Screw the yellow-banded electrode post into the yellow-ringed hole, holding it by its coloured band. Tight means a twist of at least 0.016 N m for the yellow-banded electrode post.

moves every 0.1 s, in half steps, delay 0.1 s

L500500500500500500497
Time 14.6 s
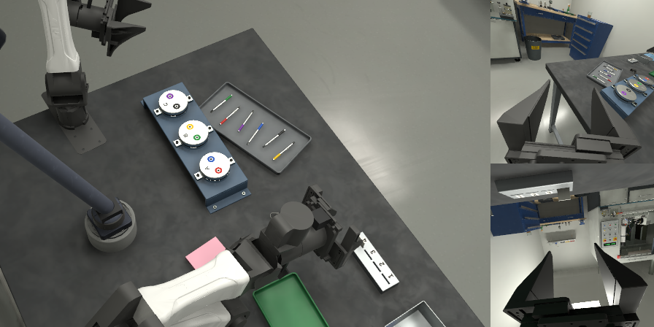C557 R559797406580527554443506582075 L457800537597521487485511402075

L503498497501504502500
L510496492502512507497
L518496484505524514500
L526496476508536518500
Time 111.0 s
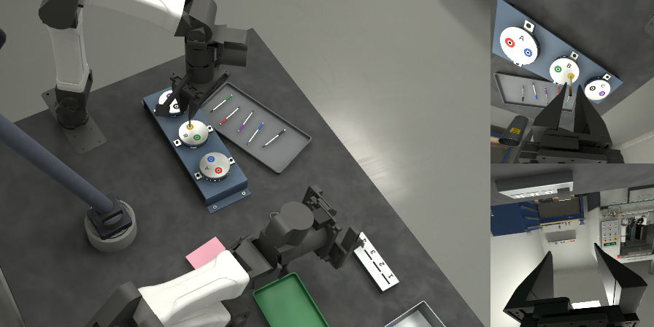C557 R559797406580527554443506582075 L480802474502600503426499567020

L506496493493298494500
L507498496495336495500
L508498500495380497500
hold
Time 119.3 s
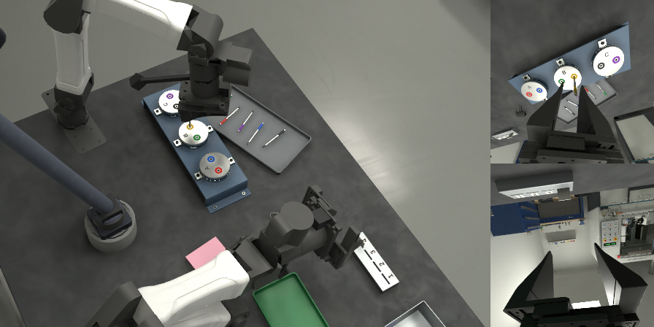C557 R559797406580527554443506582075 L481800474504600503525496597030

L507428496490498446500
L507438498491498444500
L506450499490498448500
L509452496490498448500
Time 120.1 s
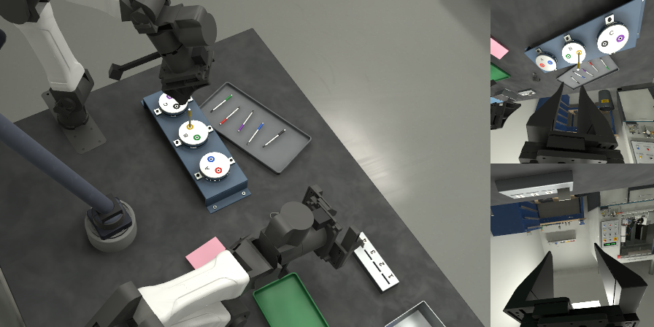C557 R559797406580527554443506582075 L481784473543590495523494597030

L509468498
hold
hold
hold
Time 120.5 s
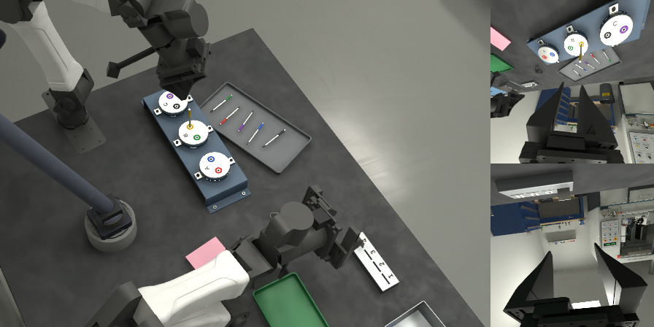C557 R559797406580527554443506582075 L481780473549587494523494597030

hold
hold
hold
hold
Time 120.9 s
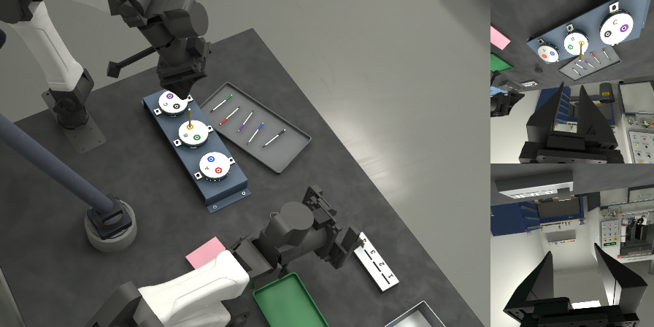C557 R559797406580527554443506582075 L482780473549587494523494597030

hold
hold
hold
hold
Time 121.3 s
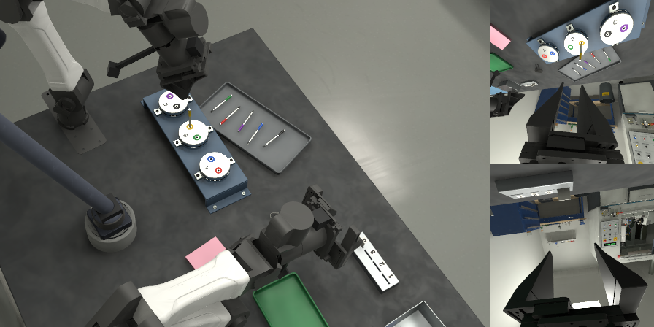C557 R559797406580527554443506582075 L482780473549587494523494597030

done
